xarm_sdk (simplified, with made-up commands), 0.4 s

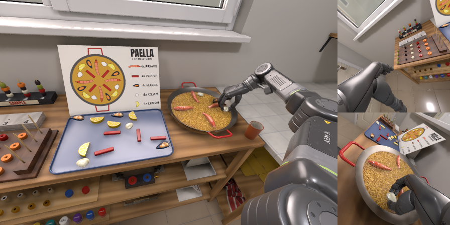R 377 -674 54, 0 0 -100, 70 71 0, 20, tips 15 29 124, 24 65 126, 6 65 125, -10 43 56, -22 42 51. L 443 398 241, 0 0 -100, -100 0 0, 96, tips 15 12 123, 21 -106 124, 4 -106 125, -13 -107 122, -28 -104 102. Base. Head -39 34. Camera 139 -57 480, 56 -52 -65, -62 -78 10
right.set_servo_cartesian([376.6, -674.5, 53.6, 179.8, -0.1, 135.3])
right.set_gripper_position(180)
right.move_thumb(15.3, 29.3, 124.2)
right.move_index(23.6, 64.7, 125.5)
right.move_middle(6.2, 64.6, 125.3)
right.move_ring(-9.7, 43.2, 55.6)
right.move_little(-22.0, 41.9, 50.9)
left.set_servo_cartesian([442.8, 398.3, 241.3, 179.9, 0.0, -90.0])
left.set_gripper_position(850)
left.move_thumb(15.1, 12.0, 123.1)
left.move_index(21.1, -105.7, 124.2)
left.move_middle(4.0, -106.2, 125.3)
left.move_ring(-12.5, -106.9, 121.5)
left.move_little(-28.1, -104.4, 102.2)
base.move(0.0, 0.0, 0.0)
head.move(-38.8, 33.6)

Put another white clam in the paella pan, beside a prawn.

right.set_servo_cartesian([376.0, -674.4, 44.2, 179.9, 0.0, 135.3])
right.set_gripper_position(184)
right.move_thumb(15.3, 28.0, 124.3)
right.move_index(23.7, 65.7, 125.5)
right.move_middle(6.1, 65.5, 125.3)
right.move_ring(-9.8, 43.5, 55.5)
right.move_little(-21.7, 41.9, 50.9)
left.set_servo_cartesian([442.9, 398.5, 241.2, 179.9, -0.1, -90.0])
base.move(-0.2, -0.1, 0.0)
head.move(-38.7, 33.6)
